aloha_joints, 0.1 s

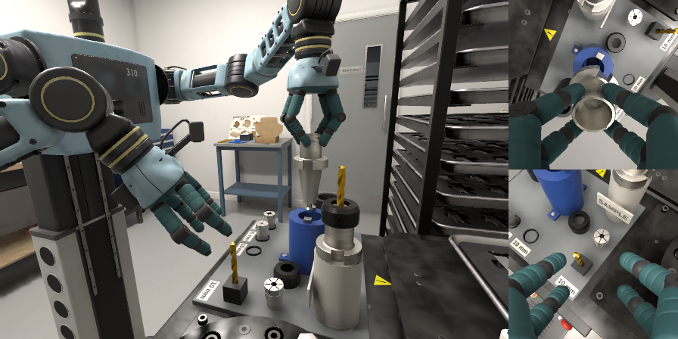R joints 7 51 -12 136 -125 78 -84, 442 -177 162, 47 38 -80, 63 -78 -1, 49, tips 19 -33 131, 19 33 131, -19 33 131, -19 -33 131. L joints 90 -1 -68 50 75 -107 76, 561 1 268, 0 0 -100, -89 -46 0, 14, tips 19 15 130, 19 -15 130, -19 -14 130, -19 15 130. Torso joints 787. Base. Camera 626 -464 325, -35 91 -24, 94 35 -4
[1.567, -0.018, -1.182, 0.877, 1.309, -1.862, 1.329, 0.13, 0.019, 0.015, 0.130, 0.019, -0.015, 0.130, -0.019, -0.014, 0.130, -0.019, 0.015, 0.130, 0.118, 0.884, -0.214, 2.367, -2.188, 1.355, -1.462, 0.44, 0.019, -0.033, 0.131, 0.019, 0.033, 0.131, -0.019, 0.033, 0.131, -0.019, -0.033, 0.131, 0.787, 0.000, 0.000, 0.000]

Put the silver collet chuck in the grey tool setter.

[1.498, 0.006, -1.217, 0.922, 1.291, -1.804, 1.352, 0.00, 0.018, -0.009, 0.118, 0.022, 0.024, 0.102, -0.016, 0.023, 0.104, -0.016, -0.023, 0.103, 0.119, 0.885, -0.212, 2.370, -2.186, 1.357, -1.461, 0.44, 0.019, -0.033, 0.132, 0.019, 0.033, 0.132, -0.019, 0.033, 0.132, -0.019, -0.033, 0.132, 0.786, 0.000, 0.000, 0.000]
